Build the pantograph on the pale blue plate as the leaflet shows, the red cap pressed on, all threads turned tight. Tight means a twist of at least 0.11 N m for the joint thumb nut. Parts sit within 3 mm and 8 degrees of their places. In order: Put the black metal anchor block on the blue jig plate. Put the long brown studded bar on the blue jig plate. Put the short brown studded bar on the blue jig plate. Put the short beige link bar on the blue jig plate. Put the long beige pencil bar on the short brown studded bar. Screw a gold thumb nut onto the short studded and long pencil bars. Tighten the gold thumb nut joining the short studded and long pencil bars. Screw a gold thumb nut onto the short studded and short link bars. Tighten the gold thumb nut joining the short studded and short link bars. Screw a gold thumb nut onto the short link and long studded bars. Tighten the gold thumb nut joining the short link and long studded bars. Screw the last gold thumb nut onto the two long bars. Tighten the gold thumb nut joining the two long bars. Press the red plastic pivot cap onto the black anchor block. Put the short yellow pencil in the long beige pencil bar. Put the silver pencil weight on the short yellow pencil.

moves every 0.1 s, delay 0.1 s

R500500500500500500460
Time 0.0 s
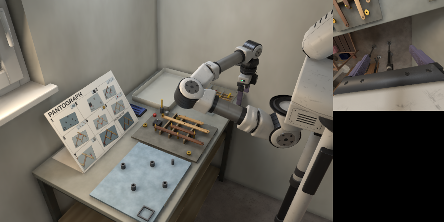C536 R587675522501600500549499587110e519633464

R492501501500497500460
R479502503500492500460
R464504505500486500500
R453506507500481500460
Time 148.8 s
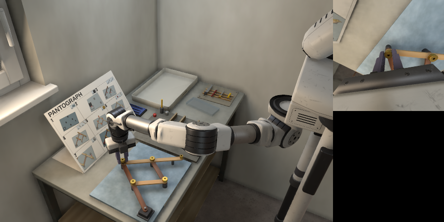C536 R453717463499600501590500543020e525638410

R500501500500520500500
R500501500500541500500
R500501500500552500500
R500501500500555500500
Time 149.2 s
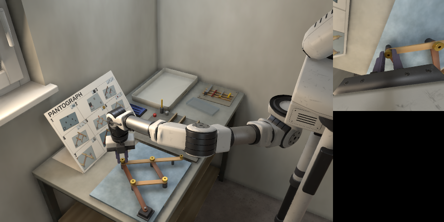C536 R453717463499600501600501507020e525640409

R500501500500557500500
R500501500500558499500
R500501500500558500500
R500501500500557500500
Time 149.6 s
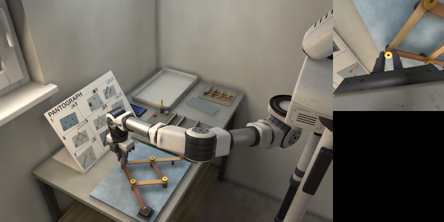C536 R453717463500600500574500432020e524643408

R500501500500557500500
R500501500500557500500
R500501500500557500500
R500501500500557500500
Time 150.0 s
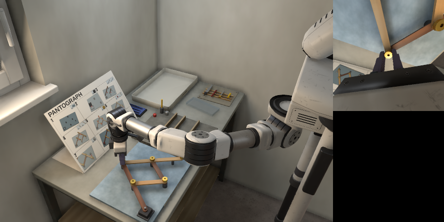C536 R453717463499600501490500400020e524646407

R500501500500557499504
R500501500500557500500
R500501500500557500500
R500501500500557500500
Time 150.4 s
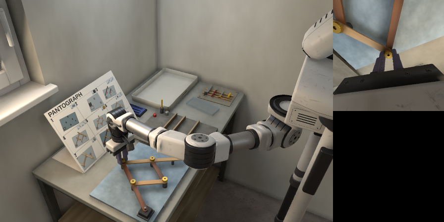C536 R453718463499600501421500439020e524649406

R500501500500557500500
R499501500500557500500
R499501500500557500500
R499500500500557500500
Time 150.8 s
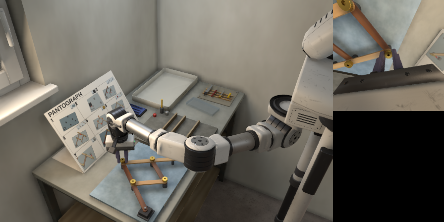C536 R453718463500600501401499516020e524651406

R500500500500557500500
R500500500500557500500
R500500500500557500500
R500500500500557500500
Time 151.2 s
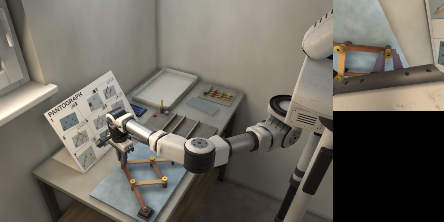C536 R453718463500600501436499577020e524652405

R500500500500557500500
R500500500500556500510
R500500500500552500508
R500500500500542500500
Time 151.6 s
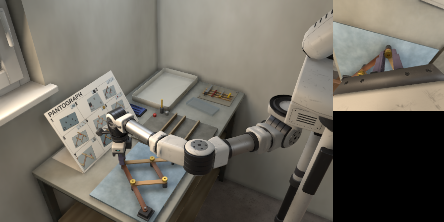C536 R453718463500600501521499598020e524654405

R500500500500508500500
R500500500500471500500
R500500500500450500500
R500500500500444500500
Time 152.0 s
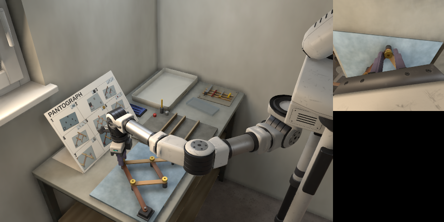C536 R453718463500600501498499600028e524653405

R500500500500442500500e500500500
R500501500500442500500
R500501500500442500500
R500500500500442500500
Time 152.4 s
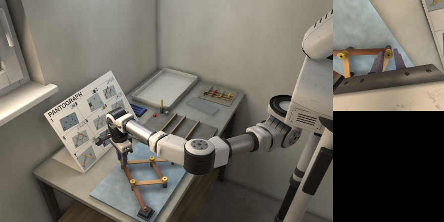C536 R453718463500600501425499566028e524653405

R500500500500442500500
R500500500500442500500
R500500500500442500500
R500500500500442500500
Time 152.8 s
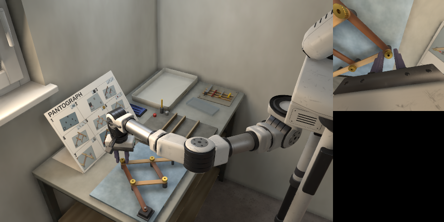C536 R453718463500600501401500489028e524651406

R500500500500442500500
R500500500500442500500
R500500500500442500500
R500500500500442500500
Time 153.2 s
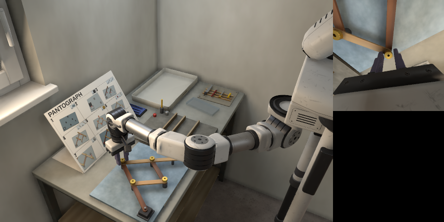C536 R453718463500600501434500425028e524649406

R500500500500442500500
R500500500500442500500
R500500500500442500500
R500500500500442500500
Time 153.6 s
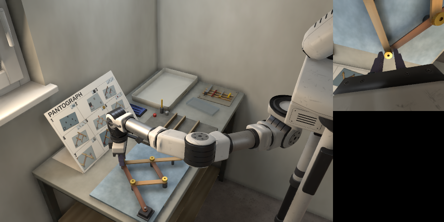C536 R453718463500600501521501402028e524646407

R500499500500442500500
R500500500500442500500
R500500500499442500500
R500500500500443500492
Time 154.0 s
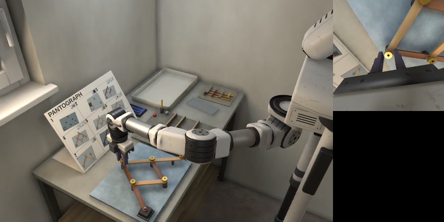C536 R453718463500600501587501450028e524643408

R500500500500447500500
R500500499500458500500
R500500500500492500492
R500500500500528500500
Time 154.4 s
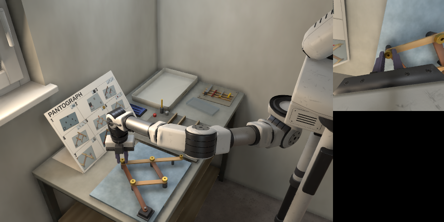C536 R453718463499600501600501499021e525641409

R500500500500550500500
R500500500500557500504
R500500500500558500500
R500500500500558500500
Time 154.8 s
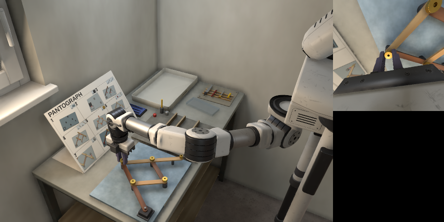C536 R453718463500600501572501430020e524644408

R500500500500558500500
R500500500500558500500
R500499500500558500500
R500499500500558500500
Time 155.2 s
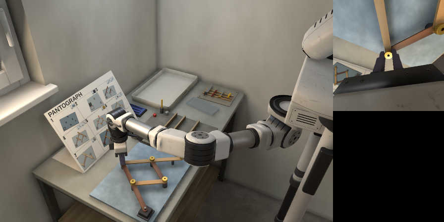C536 R453718463500600501496501400020e524647407

R500500500500558500500
R500500500500558500500
R500500500500558500500
R500499500500558500500
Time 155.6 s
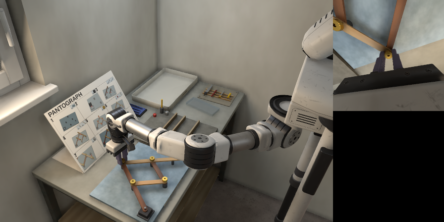C536 R453718463500600501431500428020e524649406

R500500500500558500500
R500500500500558500500
R500500500500558500500
R500499500500558500500
